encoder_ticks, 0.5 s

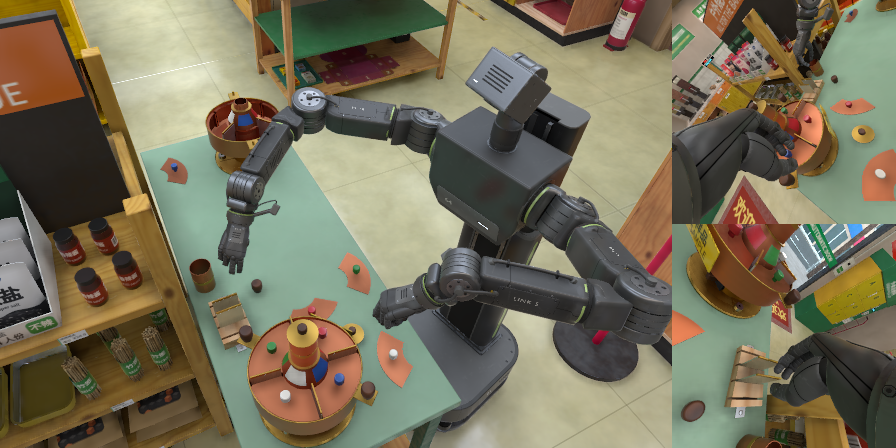R joints 100 54 -107 82 100 -44 -24, 630 -286 180, 14 -15 -98, 70 71 -1, 12, tips 12 27 104, 20 51 105, 5 52 105, -8 34 56, -18 33 50. L joints 121 50 -106 108 104 -55 12, 510 122 313, 0 0 -100, -69 72 0, 10, tips 12 -28 104, 20 -51 105, 6 -51 105, -9 -34 56, -19 -34 49. Torso joints 666. Base. Camera 950 452 1170, -44 -51 -74, -76 65 1
3189,2660,830,2982,3186,1547,1778,12,12,27,104,20,51,105,5,52,105,-8,34,56,-18,33,50,3426,2615,838,3281,3227,1424,2186,10,12,-28,104,20,-51,105,6,-51,105,-9,-34,56,-19,-34,49,666,0,0,2048

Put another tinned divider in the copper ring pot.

3035,2512,973,2708,3378,1478,1270,12,13,27,104,20,51,105,5,52,105,-8,34,56,-18,33,49,3426,2615,839,3281,3227,1424,2186,10,12,-27,104,20,-51,105,5,-51,105,-9,-34,55,-18,-34,49,666,0,0,2048
